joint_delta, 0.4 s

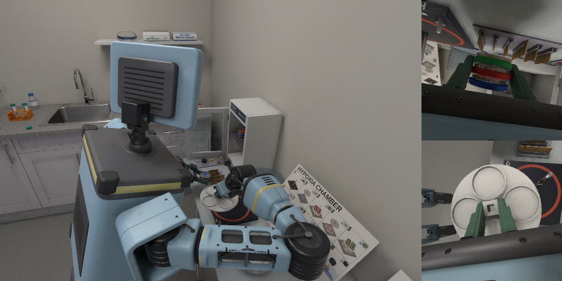R joints 112 44 -93 127 -80 54 -13, 357 -38 196, -5 58 -81, 100 6 -1, 21. L joints 50 67 -65 137 2 -50 68, 434 207 73, 78 -32 -53, 38 93 -1, 58. Torso joints 468. Base. Camera -72 -628 850, 47 74 -49, 85 -53 2

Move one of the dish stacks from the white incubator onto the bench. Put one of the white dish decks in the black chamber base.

R500500500500500500500490 L423467482491391506521496
